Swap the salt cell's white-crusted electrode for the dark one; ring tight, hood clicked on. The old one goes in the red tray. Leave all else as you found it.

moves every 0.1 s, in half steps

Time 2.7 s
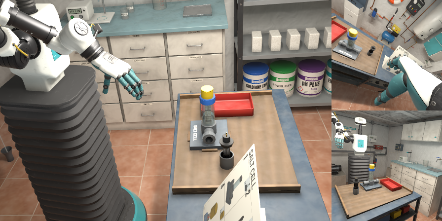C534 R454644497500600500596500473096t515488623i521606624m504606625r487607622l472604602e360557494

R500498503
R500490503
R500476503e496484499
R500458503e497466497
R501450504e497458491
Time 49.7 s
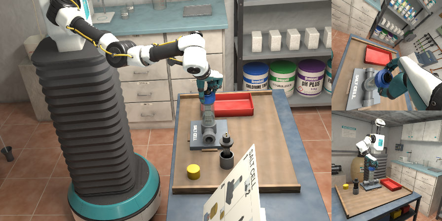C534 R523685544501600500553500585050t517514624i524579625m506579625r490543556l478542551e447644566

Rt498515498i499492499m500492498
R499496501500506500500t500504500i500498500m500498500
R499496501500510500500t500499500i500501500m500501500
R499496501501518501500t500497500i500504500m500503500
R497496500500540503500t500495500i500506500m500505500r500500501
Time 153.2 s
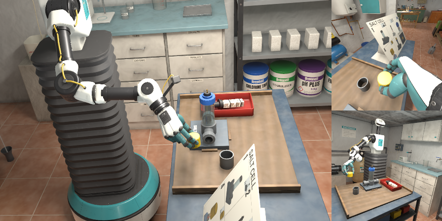C534 R506695500561579502504500400039t515518624i524572626m506572626r490543556l478542551e398663548

R521402558500496503500t501520496
R519404560500496503500
R522404562500496503500i499491498m500490497
R525418571500496503500t501521496
R529436584
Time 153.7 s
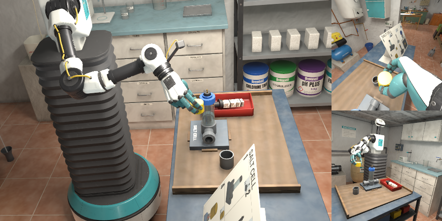C534 R512672517559581504507499400039t515518624i524572625m506572626r490543556l478542551e404660548

R531460595
R534482598500498500500
R533496594t501519496
R527502585
R520502567
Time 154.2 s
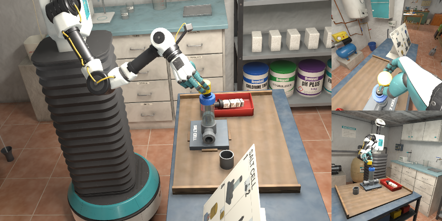C534 R519669538559581504508500400039t515518624i524572625m506572626r490543556l478542551e421675570

R514500545
R507498524
R501498510
R499498504
hold
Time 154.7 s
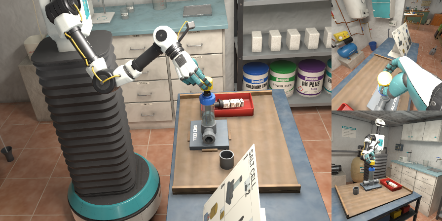C534 R522670544559581504508500400039t515518624i524572625m506572626r490543556l478542551e425677577

hold
hold
R497496503
hold
R496496501
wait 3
R501510501501500501500
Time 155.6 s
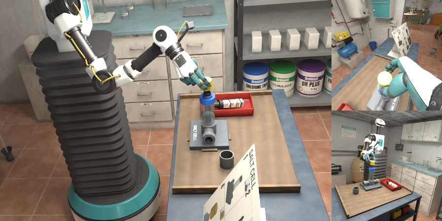C534 R522670544559581504508500400039t515518624i524572625m506572626r490543556l478542551e425677577

R504524499501500504500
R503528500
R500522503
R497520503
R499516501
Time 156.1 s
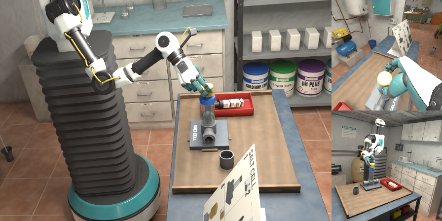C534 R522677544557582505508501400039t515518624i524572625m506572626r490543556l478542551e424679578

R499512501
R497508503
R497504503
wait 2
R500504503t502530492i498486497m499486495
R500506503t503538487i498482495m499482493
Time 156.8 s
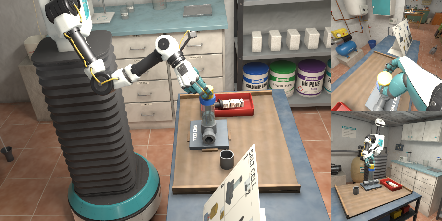C534 R522679544558582505508500400038t515518624i524571625m506572625r490543556l478542551e423679578

R499508501t503539487m499481493
R499512501t503539486i497480495m500480493
R499514501
R500516503
hold
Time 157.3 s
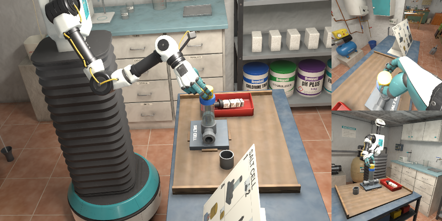C534 R522679544558581504508500400037t516519624i524571626m507572625r490543556l478542551e422680578

R501516501
hold
R501514501
R501508501
R501502501
R500496503
R500490503
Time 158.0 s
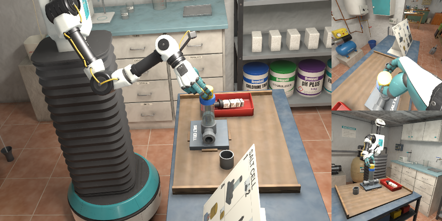C534 R522679544558582505508500400037t516519624i524571626m507572625r490543556l478542551e423679578

R500488503
R500488503
hold
hold
Rt501521496i499490498m499490497
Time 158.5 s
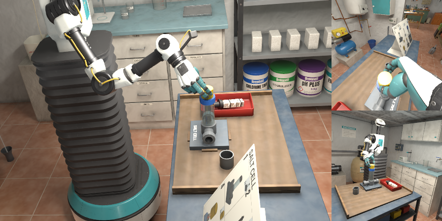C534 R522678544557582505508501400037t514519624i523571626m507572625r490543556l478542551e423679579

Rt501500500i500499500m500499500
Rt501498500i500502500m500502500
Rt501496500i500504500m501504500
Rt501492499i500511499m501510499r500499502l500499501
Rt501484499i500518499m500518499r501496503l500500503
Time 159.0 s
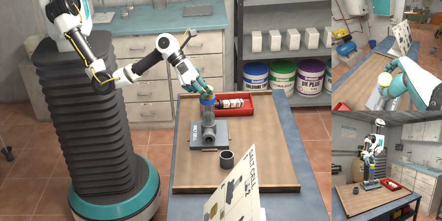C534 R523677544558582505508500400045t514515624i524574626m507575626r490543556l478542551e424679578

Rt501489500i500514500m499513500r500499505l500499503
Rt501495500i500507500r500499503l501498506
Rr500501505
Rm500499500r500499505l500500503
R497496503t500501500r500499505l500500502
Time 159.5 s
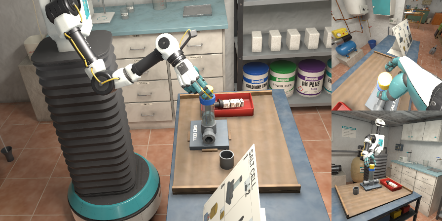C534 R522678544557582505508500400071t515504624i524589625m506590626r490541563l478539558e423679578

Rr500500502
Rr500500501
Rl501500501
R493488501
R482474501
R472458500
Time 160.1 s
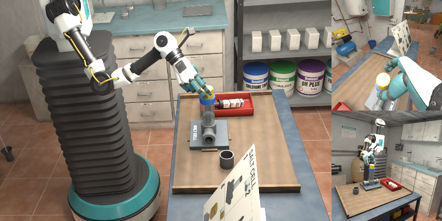C534 R520675544557582505508501400070t515504624i524589625m506589625r490540566l479539559e423679577

R460444500
R455434499
R453432498
R456434498
R460440500
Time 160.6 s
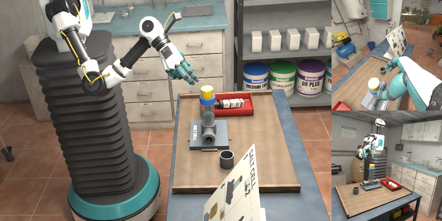C534 R509659543558582505508500400070t515504624i524589625m506589625r490540566l479539559e418673565

R467452501
R479468501
R489480503
hold
hold
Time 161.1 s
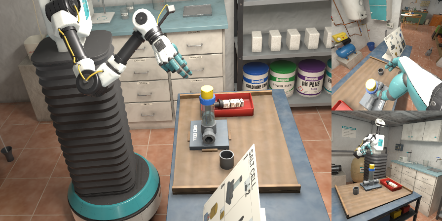C534 R505653543557582505508500400070t515504624i524589625m506589625r490540566l479539559e415668558

hold
hold
hold
R501496501
hold
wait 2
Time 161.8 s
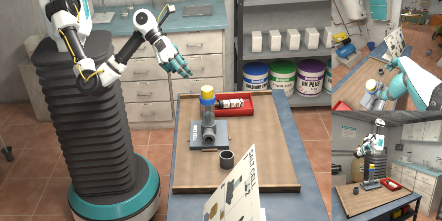C534 R505653542557582505508501400070t515504624i524589625m506589625r490540566l479539559e416668558

hold
hold
hold
hold
hold
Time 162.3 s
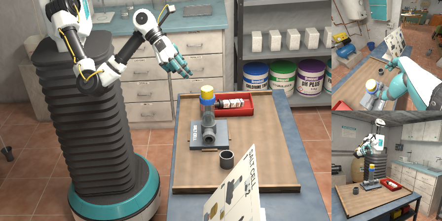C534 R505653542557582505508501400070t515504624i524589625m506589625r490540566l479539559e416668558

done
